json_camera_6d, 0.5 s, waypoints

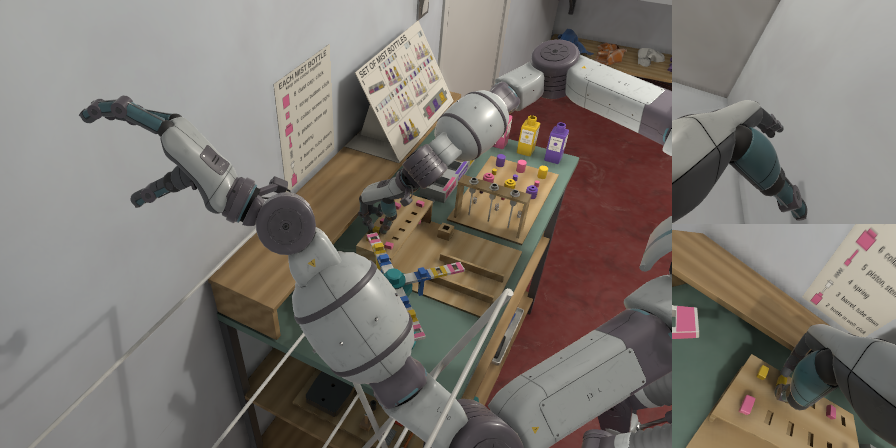R 114 6 1590, 4 76 65, -86 -30 41, 4, tips 21 42 153, 23 79 154, 9 55 84. L -302 -95 824, -96 6 27, 20 80 56, 119, tips 21 14 152, 30 -130 154, 6 -130 154. Camera 1158, -4 -76 -65
{"right": {"position": [0.114, 0.006, 1.590], "rotation": [-0.508, 0.579, -0.638, -0.860, -0.302, 0.410], "gripper": 0.004, "thumb": [0.021, 0.042, 0.153], "index": [0.023, 0.079, 0.154], "middle": [0.009, 0.055, 0.084]}, "left": {"position": [-0.302, -0.095, 0.824], "rotation": [0.183, -0.593, 0.784, 0.202, 0.803, 0.560], "gripper": 0.119, "thumb": [0.021, 0.014, 0.152], "index": [0.030, -0.130, 0.154], "middle": [0.006, -0.130, 0.154]}}

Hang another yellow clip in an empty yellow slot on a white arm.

{"right": {"position": [0.112, -0.020, 1.569], "rotation": [-0.495, 0.585, -0.642, -0.868, -0.298, 0.397], "gripper": 0.000, "thumb": [0.022, 0.051, 0.151], "index": [0.024, 0.072, 0.152], "middle": [0.009, 0.055, 0.080]}, "left": {"position": [-0.302, -0.095, 0.824], "rotation": [0.183, -0.593, 0.784, 0.203, 0.803, 0.560], "gripper": 0.119, "thumb": [0.021, 0.013, 0.152], "index": [0.030, -0.130, 0.154], "middle": [0.006, -0.130, 0.154]}}
